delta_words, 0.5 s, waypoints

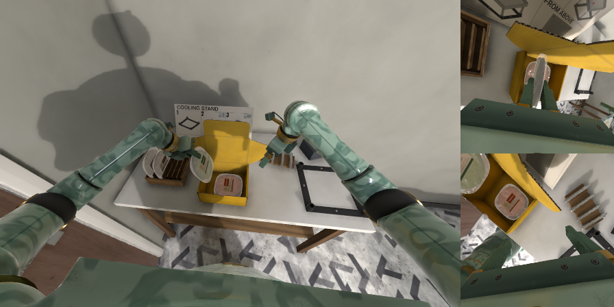R 158 453 388, -17 97 15, 65 0 76, 110. L -142 487 411, 47 85 25, 88 -46 -9, 15. Base. Head 6 49. Camera 702, 0 75 66, 100 0 0

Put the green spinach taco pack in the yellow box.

R right 0 L right 96 down 67 near 9 tipnear 1 tipright 15 close 15 B500500500 E499500
